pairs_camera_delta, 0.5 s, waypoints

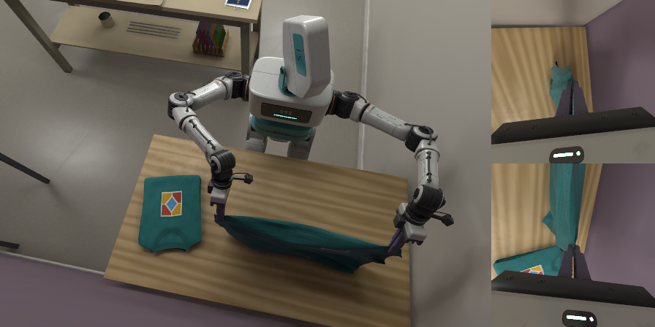R -90 190 1068, -8 76 64, -17 63 -76, 5. L 508 296 1020, -8 76 64, -17 62 -76, 4. Base. Camera 1384, 0 -39 -92

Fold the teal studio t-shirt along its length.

R: position x=-8 y=+9 z=-88 rotation rx=-13.5 ry=-2.5 rz=+1.0 grip=-5 | L: position x=-3 y=+4 z=-86 rotation rx=-13.7 ry=-2.9 rz=+0.9 grip=+1 | base forward=+0 left=+0 turn_left=+0.0
